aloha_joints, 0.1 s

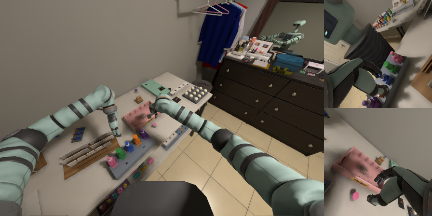R joints 53 11 -47 77 49 -80 55, 532 52 137, 0 0 -100, 89 46 0, 38, tips 13 14 104, 20 64 105, 6 65 105. L joints 48 51 -46 88 150 -132 -61, 392 238 162, 0 -1 -100, 89 46 0, 30, tips 13 -18 105, 20 -61 105, 5 -61 106. Torso joints 341. Base. Head 0 45. Camera 95 1 671, 68 0 -74, 0 -100 0
[0.833, 0.886, -0.807, 1.533, 2.612, -2.300, -1.069, 0.38, 0.013, -0.018, 0.105, 0.020, -0.061, 0.105, 0.005, -0.061, 0.106, 0.920, 0.192, -0.827, 1.339, 0.852, -1.403, 0.962, 0.47, 0.013, 0.014, 0.104, 0.020, 0.064, 0.105, 0.006, 0.065, 0.105, 0.341, 0.000, 0.000, 0.000, 0.001, 0.786]

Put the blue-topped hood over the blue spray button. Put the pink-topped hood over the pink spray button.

[0.764, 0.885, -0.706, 1.531, 2.596, -2.323, -1.006, 0.47, 0.012, -0.014, 0.105, 0.020, -0.065, 0.105, 0.005, -0.065, 0.106, 0.904, 0.186, -0.844, 1.314, 0.823, -1.359, 0.949, 0.47, 0.013, 0.014, 0.105, 0.020, 0.065, 0.105, 0.006, 0.065, 0.105, 0.341, 0.000, 0.000, 0.000, 0.002, 0.786]
